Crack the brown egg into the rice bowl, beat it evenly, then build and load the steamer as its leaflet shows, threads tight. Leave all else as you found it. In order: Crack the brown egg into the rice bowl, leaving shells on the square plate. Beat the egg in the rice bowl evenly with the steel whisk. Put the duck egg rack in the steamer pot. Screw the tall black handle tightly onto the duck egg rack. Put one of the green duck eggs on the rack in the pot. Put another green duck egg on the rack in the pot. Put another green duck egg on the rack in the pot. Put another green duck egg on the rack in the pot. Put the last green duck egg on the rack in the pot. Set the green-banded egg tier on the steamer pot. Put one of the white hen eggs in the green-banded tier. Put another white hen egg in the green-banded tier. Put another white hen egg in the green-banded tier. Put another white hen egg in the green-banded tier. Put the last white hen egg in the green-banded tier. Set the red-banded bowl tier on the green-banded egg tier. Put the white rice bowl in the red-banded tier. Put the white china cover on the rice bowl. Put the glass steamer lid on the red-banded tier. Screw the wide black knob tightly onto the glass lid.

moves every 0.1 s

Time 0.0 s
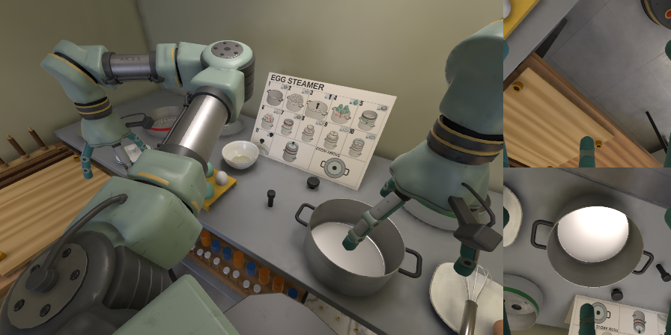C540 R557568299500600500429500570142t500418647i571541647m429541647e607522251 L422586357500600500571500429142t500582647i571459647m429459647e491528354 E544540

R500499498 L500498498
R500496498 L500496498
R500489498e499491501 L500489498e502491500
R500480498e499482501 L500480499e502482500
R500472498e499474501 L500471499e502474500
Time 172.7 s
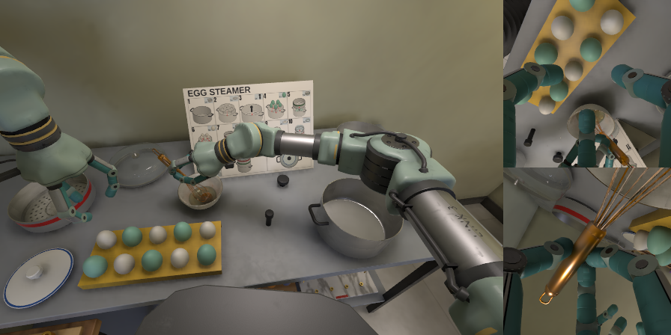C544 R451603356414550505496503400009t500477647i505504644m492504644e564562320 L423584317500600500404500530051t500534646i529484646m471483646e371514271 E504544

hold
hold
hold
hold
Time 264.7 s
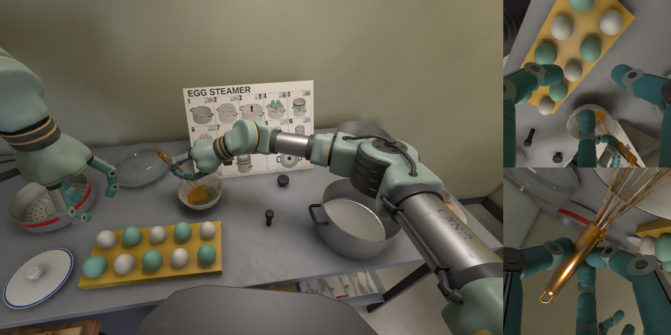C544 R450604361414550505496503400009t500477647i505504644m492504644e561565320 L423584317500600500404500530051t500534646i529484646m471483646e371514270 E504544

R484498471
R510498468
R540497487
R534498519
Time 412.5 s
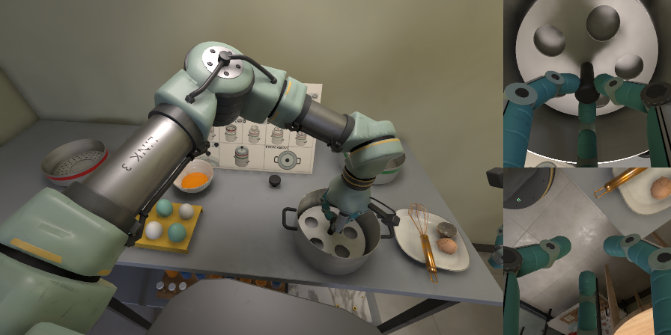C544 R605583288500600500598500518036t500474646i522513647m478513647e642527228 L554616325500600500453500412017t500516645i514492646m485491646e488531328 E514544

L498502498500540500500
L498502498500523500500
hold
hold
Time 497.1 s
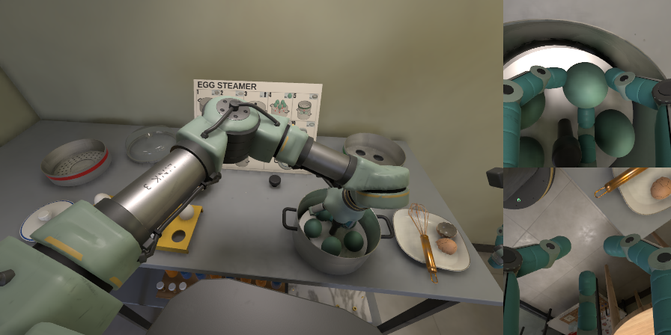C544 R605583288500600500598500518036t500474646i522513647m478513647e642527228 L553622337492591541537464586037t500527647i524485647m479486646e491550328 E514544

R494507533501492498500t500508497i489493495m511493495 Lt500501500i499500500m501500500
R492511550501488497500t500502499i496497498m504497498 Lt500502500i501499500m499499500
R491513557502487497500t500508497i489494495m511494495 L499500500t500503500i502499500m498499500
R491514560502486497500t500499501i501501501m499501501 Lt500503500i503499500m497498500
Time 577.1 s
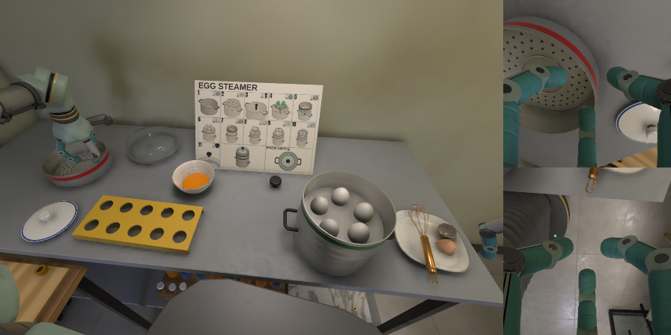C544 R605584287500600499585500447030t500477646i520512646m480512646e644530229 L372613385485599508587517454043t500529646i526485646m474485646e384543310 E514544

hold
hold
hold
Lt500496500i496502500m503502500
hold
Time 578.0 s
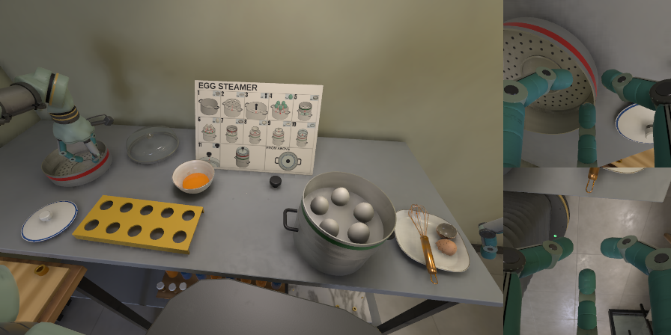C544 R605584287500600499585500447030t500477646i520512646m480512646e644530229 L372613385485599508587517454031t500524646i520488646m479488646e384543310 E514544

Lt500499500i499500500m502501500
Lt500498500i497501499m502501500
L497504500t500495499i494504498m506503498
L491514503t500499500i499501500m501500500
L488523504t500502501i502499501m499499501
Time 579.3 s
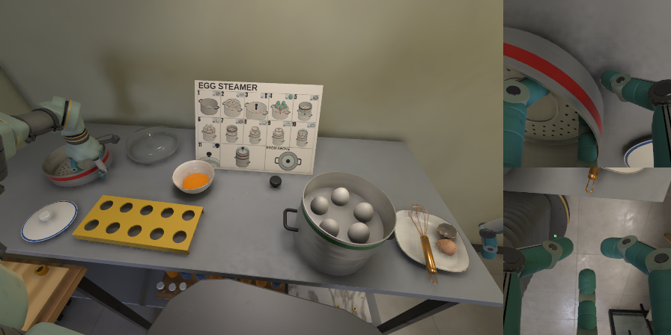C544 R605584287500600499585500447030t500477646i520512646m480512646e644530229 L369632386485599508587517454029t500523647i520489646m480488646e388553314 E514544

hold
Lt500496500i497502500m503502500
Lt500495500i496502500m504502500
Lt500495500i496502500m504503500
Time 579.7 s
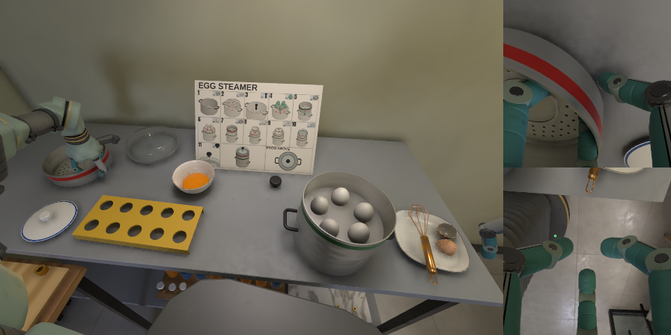C544 R605584287500600499585500447030t500477646i520512646m480512646e644530229 L369632386485599508587517454023t500519647i517490647m483490647e388553314 E514544

Lt500495500i496503500m504503500
Lt500495500i496503500m504503500
Lt500495500i496503500m504503500
Lt500495500i496502500m505503500
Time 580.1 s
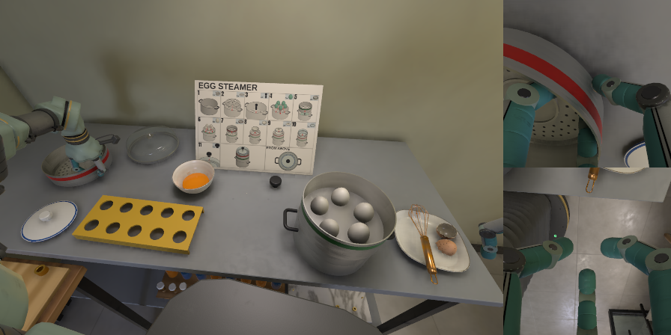C544 R605584287500600499585500447030t500477646i520512646m480512646e644530229 L369632386485599508587517454012t500513647i513493647m487493647e388553314 E514544

Lt500495500i495502500m505503500
Lt500495500i495503500m505503500
Lt500500499i495503500m505503500
Lt500501499i495503499m505504499
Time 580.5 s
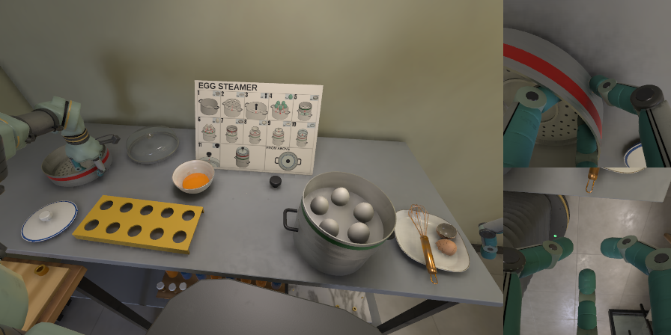C544 R605584287500600499585500447030t500477646i520512646m480512646e644530229 L369632386485599508587517454005t500512647i508495647m492494648e388553314 E514544

Lt500499499
Lt500487495i488508492m513509491
Lt500477488i477514481m524515480
Lt500471481i470518471m531519470
hold
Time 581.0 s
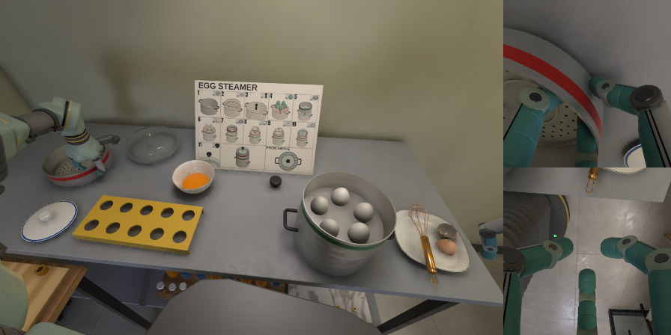C544 R605584287500600499585499447030t500477646i520512646m480512646e644530229 L369632386485599508587517454000t500509646i505496645m495496646e388553314 E514544

hold
Lt500474482m529519472
hold
L501496498
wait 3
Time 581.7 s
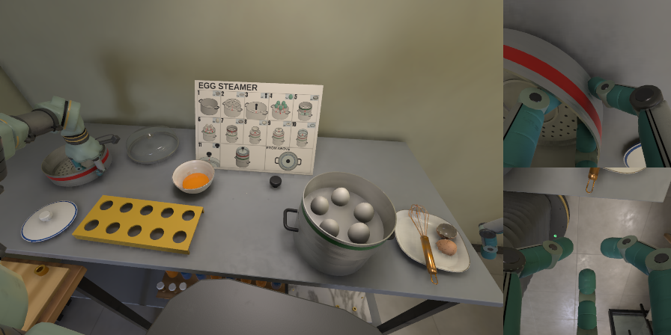C544 R605584287500600499585499447030t500477646i520512646m480512646e644530229 L369632386485599508587517454000t500509646i505496645m495495646e388553314 E514544

R501499499501503500500 L502485498
R501499499501505500500 L506472497
L520465491501503501500
R501499498500503500500 L536466483501506501500
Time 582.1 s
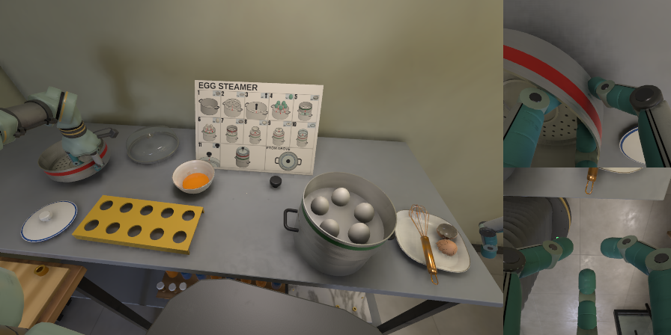C544 R605584287500600500582500443030t500477646i520512646m480512646e644530229 L372624384485599508586517453000t500509646i505496645m495495646e386549312 E514544

L549471476500508501500e482477479
R501499498 L554475474500509500500m529519473e486481482
L557479474500509500500
L558481474500509500500
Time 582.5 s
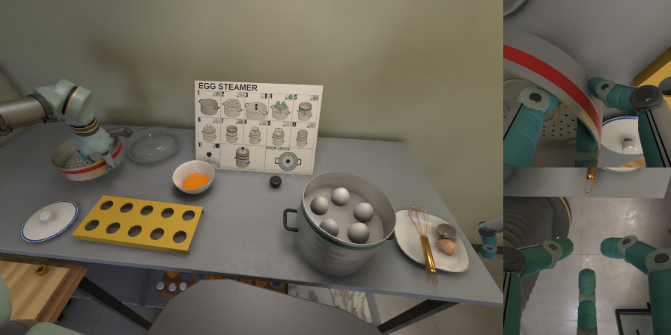C544 R605584287500600500582500442030t500477646i520512646m480512646e644530229 L388617377486599510582517445000t500509646i505496645m495495646e379542304 E514544

L558482473500509501500
L558482473500509501500
L557484473500509500500
L558484473500509500500i471517473
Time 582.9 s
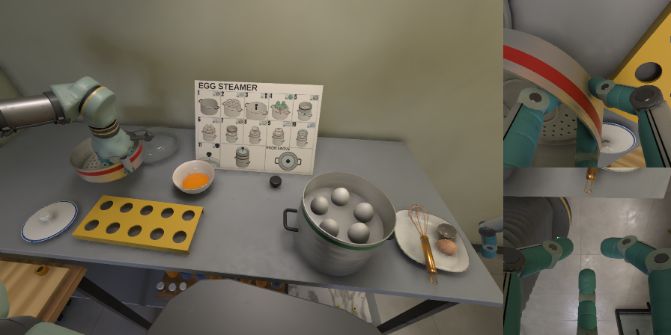C544 R605584287500600500582500442030t500477646i520512646m480512646e644530229 L411611367487599511574517435000t500509646i505496645m495495646e378539303 E514544

L557484473500509500500
L558484473500509500500
L557483473500509500500
L558483474500509500500e520484519
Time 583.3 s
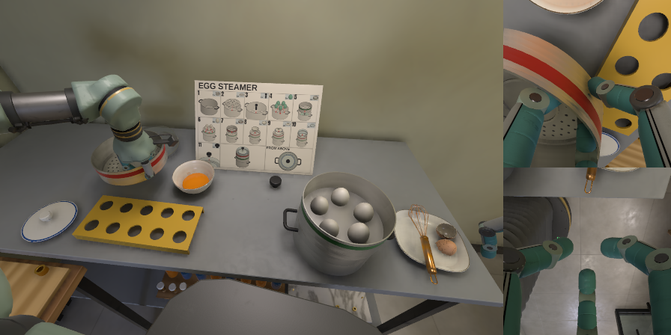C544 R605584287500600500582500442030t500477646i520512646m480512646e644530229 L431606358489599512567517427000t500509646i505496645m495495646e382536306 E514544

L557484473500509500500e525483522
L557484474501509500500
L557484473501510500500
L557484473501510500500
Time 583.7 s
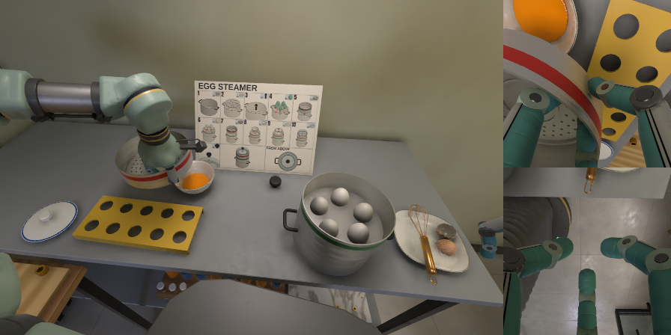C544 R605585287500600500582500442030t500477646i520512646m480512646e644530229 L451601349490599514558517420000t500509646i505496645m495495646e390531314 E514544

L557484473500509501500
L556484473500509501500
L557484473500509500500
L556484473500509500500
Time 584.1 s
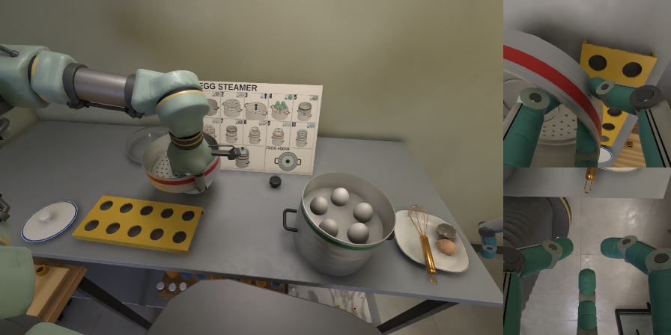C544 R605585287500600500582500442030t500477646i520512646m480512646e644530229 L471596340491599515549517414000t500509646i505496645m495495646e405526323 E514544

L556484473500509500500
L556484474501509500500
L556484474501509500500
L556484474501509500500
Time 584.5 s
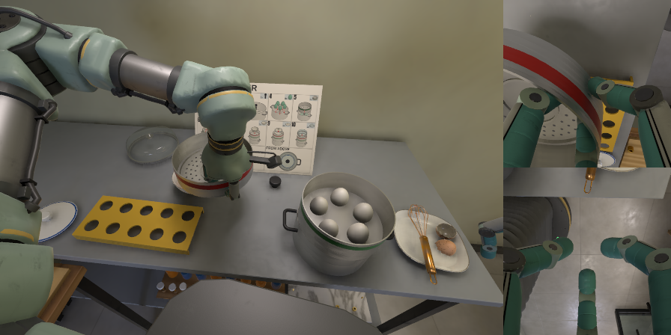C544 R605585287500600500582500442030t500477646i520512646m480512646e644530229 L491591331493599515539517410000t500509646i505496645m495495646e424521330 E514544

L556484473500509500500
L556484473501510499500
L556485473501510499500
L556486474501510499500t500473482
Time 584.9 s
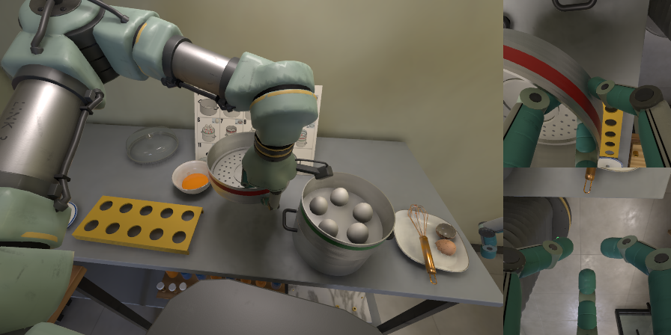C544 R605585287500600500582500442030t500477646i520512646m480512646e643530229 L511587322495599516528517406000t500509646i505496645m495495646e444516332 E514544

L556489473501509500500m528519474
L557491473501509500500
L557494473501509500500
L557496473500509499500
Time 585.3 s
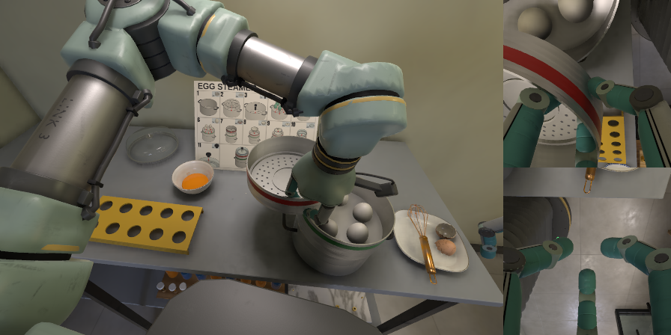C544 R605585287500600500582500442030t500477646i520512646m480512646e643530229 L531584312496599517518517403000t500509646i505496645m495495646e466514329 E514544

L557497473500510499500
L555497473501509499500
L551497475501509500500
L543497479501507500500
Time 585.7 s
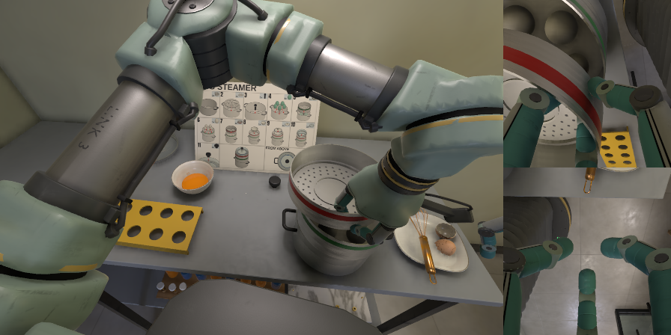C544 R604585287500600500582500442030t500477646i520512646m480512646e643530229 L550584303498599516507516402000t500509646i505496645m495495646e486514323 E514544

L528497486501505499500
hold
hold
hold
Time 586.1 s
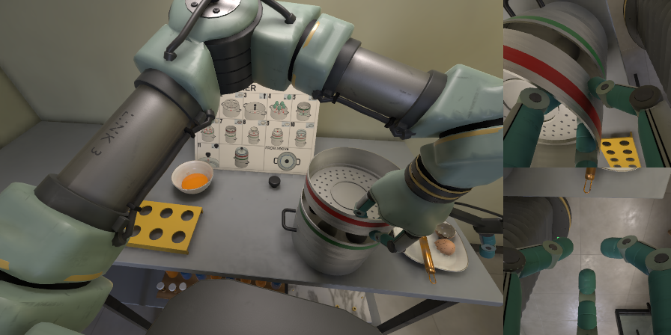C544 R604585288500600500582500442030t500477646i520512646m480512646e643530230 L556584301500599517504517401000t500509646i505496645m495495646e492514319 E514544

L498498500501500500500
Li470517472
hold
L499500498
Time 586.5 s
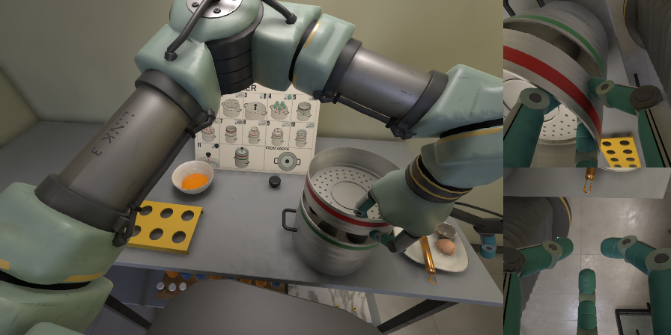C544 R604585287500600500582500442030t500477646i520512646m480512646e643530230 L556584301499599517504517401000t500509646i505496645m495495646e492514319 E514544

L498509498502500500500
L498518498
L499520498502500500500
L499516498
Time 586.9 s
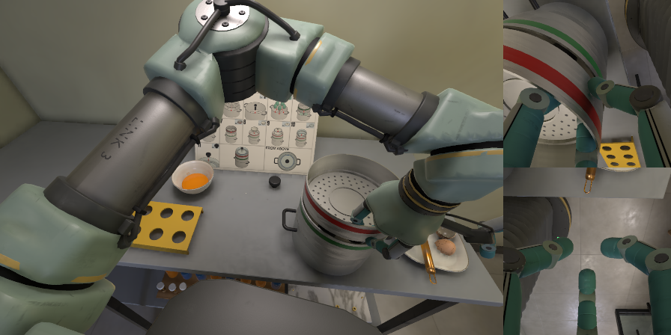C544 R604585287500600500582500442030t500477646i520512646m480512646e643530230 L556590301499598518504518402000t500509646i505496645m495495646e494517320 E514544

hold
hold
L499499499
hold
Lt500473481
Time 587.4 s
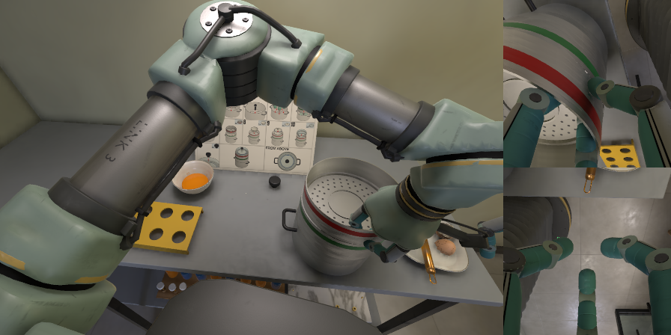C544 R604585287500600500582500442030t500477646i520512646m480512646e643530230 L556592301499598518504518402000t500509646i505496645m495495646e494518320 E514544

hold
hold
L498498499
L497499500
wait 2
L498498499
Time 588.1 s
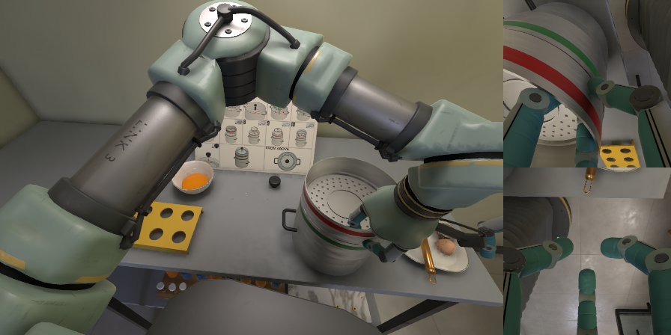C544 R604585287500600500582500442030t500477646i520512646m480512646e643530230 L555592301499598518504518402000t500509646i505496645m495495646e494518320 E514544

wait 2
L498499499t500483490i480511485m518512486
Lt500497498i496502498m503502498
Lt500501500i501500500m499500500
Lt500502500i502499500m498499500
Lt500503499i503499499m497499499
L499499499500500500500t500506499i506497499m494497499
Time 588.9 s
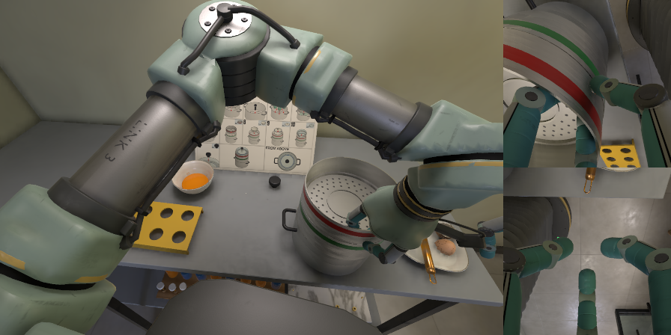C544 R604585287500600500582500442030t500477646i520512646m480512646e643530230 L555592301499598518504518402005t500512646i507494646m492493646e494518320 E514544

Lt500514500i512494501m486494500
Lt500510501i512494501m486494500
Li509496501m491497501
Lm497499500
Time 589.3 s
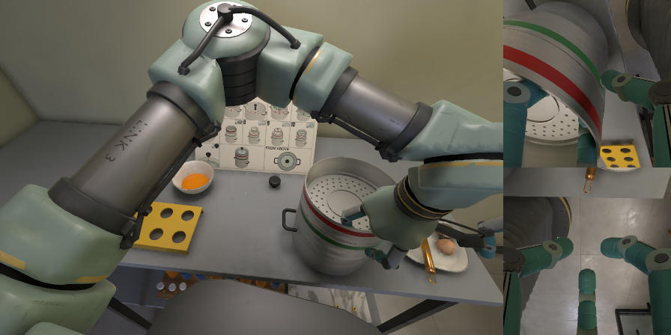C544 R604585287500600500582500442030t500477646i520512646m480512646e643530230 L556592301499598518504518402030t500523647i519488646m479488646e494518320 E514544

L498496499
L498490500i502500500m501501500e499499500
L498481501
L499471501
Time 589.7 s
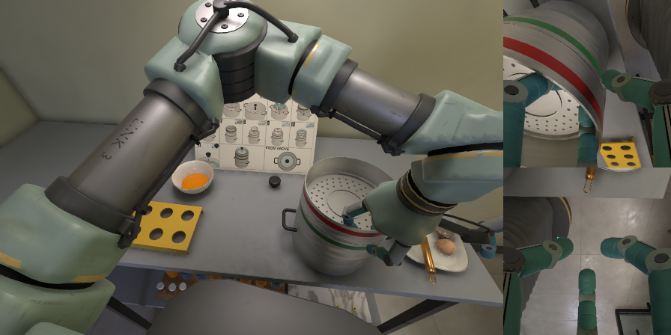C544 R604585287500600500582500442030t500477646i520512646m480512646e643530230 L555588301499598518504518402031t500523647i521488646m480488646e493517320 E514544

L499465501i499500500
L499464500
L498471499
L498482499
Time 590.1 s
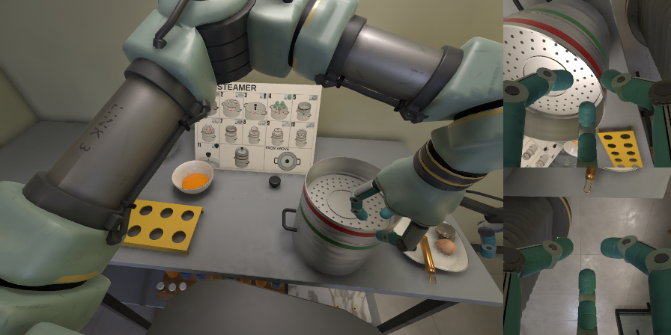C544 R604584288500600500582500442030t500477646i520512646m480512646e643530230 L555577302499598518504518402030t500523647i520488646m480489646e491510318 E514544

hold
hold
L499499499
hold
L494498502500498500500t500507500i506497500m494496500
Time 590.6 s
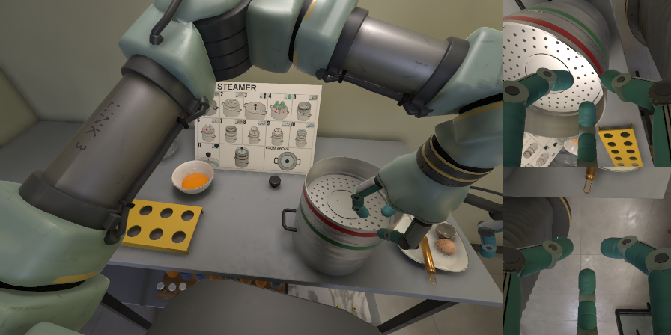C544 R604585288500600500582500442030t500477646i520512646m480512646e643530230 L555576302499598518504518402030t500524647i520488646m480488646e491509317 E514544

L481496512499492500500t500515500i514493500m487492500
L466495523498486500500t500522500i520489500m480488500
L454494531498481499500t500526500i524486500m476487500
L449494535498478499500t500527500i525486500m475486500
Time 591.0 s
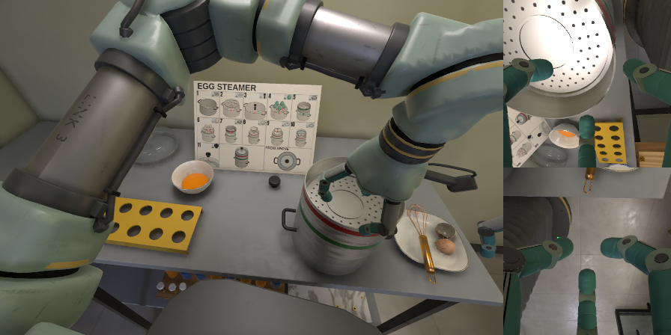C544 R604585288500600500582500442030t500477646i520512646m480512646e643530230 L546575308497599516517517403072t500545647i538478647m462478647e481508322 E514544

L447494536498477499500t500527500i525485500m475486500e448504519
L447495536497477500500t500527500i525486500m475486500
L447497535497477500500i518489499m482489499
L447500536497477499500i510494499m490494499
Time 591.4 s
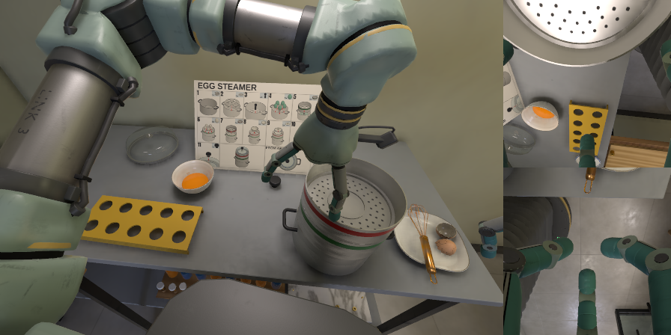C544 R604584287500600500582500442030t500477646i520512646m480512646e643530229 L529574321494599512544513411141t500579647i568461647m432461647e463509328 E514544

L447505536498477499500t500504499
L447512536499477498500
L448519535499477498500
L449524535499477498500
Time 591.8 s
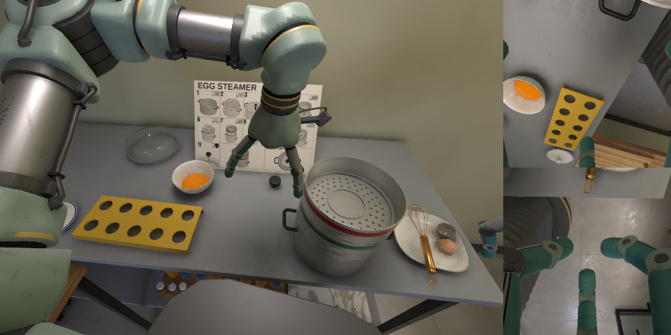C544 R605584287500600500582500442030t500477646i520512646m480512646e643530229 L509578336494600507569509429142t500583646i571459646m429459646e444514331 E514544

L449527535499478498500
L449528535499478498500t500499500
L449529534499478498500
L450529534499478498500
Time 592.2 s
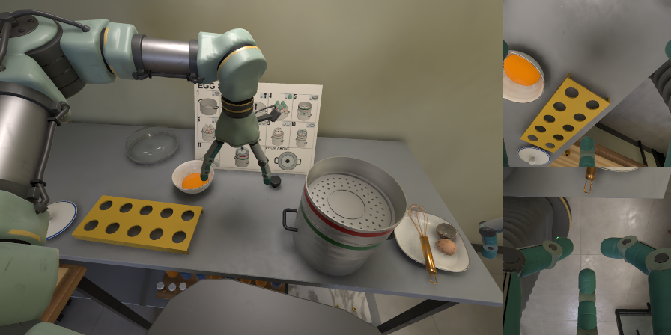C544 R605584287500600500582500442030t500477646i520512646m480512646e644530229 L491589348495600504586506450142t500582646i571459646m429459646e427522331 E514544

L449528534499478498500
L449528534500478498500
L449528535500478498500
L450529534500478498500
